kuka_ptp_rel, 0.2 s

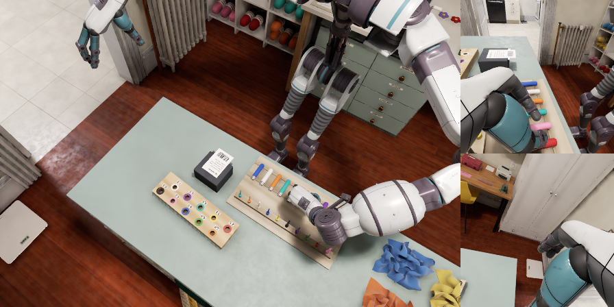R joints 95 46 -49 97 57 -104 47, 750 -291 586, 0 0 -100, 98 -20 0, 119, tips 21 -13 152, 30 130 154, 6 130 155. L joints 80 64 -94 93 129 -71 -53, 491 308 117, -56 -9 -82, -21 98 4, 8, tips 21 -38 153, 23 -78 154, 9 -54 93. Torso joints 549. Base. Camera 1027 414 1242, -35 -33 -87, -70 72 1

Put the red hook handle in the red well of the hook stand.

L: PTP_REL {A1 -1.99, A2 -1.00, A3 0.13, A4 -1.75, A5 -0.32, A6 0.83, A7 -1.66}
L: GRIP(8.3)
